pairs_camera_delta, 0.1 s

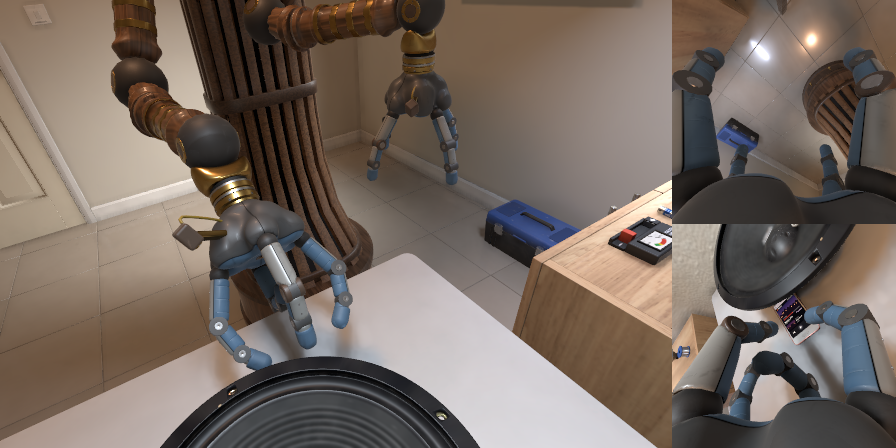R -44 136 453, 46 87 -19, -28 34 90, 0, tips 0 -25 179, 52 0 179, 0 -26 114, -52 0 179. L 170 -143 800, 8 82 57, -86 34 -37, 195, tips 0 110 179, 110 0 179, 0 -110 179, -110 0 179. Camera 460, -8 -82 -56

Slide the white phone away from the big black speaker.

R: position x=+2 y=+17 z=+12 thumb thumb_x=+0 thumb_y=+0 thumb_z=+0 index index_x=+0 index_y=+0 index_z=+0 middle middle_x=+0 middle_y=+0 middle_z=+0 ring ring_x=+0 ring_y=+0 ring_z=+0 | L: position x=+2 y=+17 z=+12 rotation rx=-0.1 ry=+0.0 rz=+0.0
